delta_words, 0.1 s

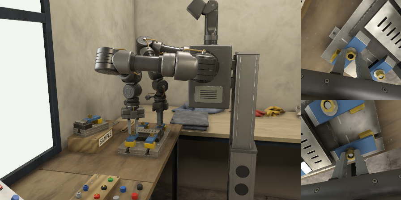R 49 442 1496, 0 100 0, 40 0 92, 18. L -93 443 1345, -1 100 0, 98 1 21, 23. Base. Camera 542, 0 21 98, 100 1 0

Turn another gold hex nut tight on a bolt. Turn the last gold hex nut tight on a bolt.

R down 1 tipaway 0 close 18 L right 0 tipaway 0 close 23 B500500500
